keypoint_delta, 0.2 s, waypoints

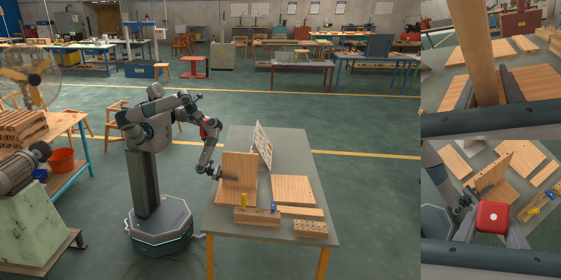R -35 695 1562, 43 86 27, 52 1 -85, 42. L 169 1119 1699, 97 19 -17, -17 0 -99, 36. Base. Camera 1220, -1 44 90, 100 1 0

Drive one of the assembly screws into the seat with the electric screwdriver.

R500499500504501491494501508 L500500500505500536493500466 B500500500
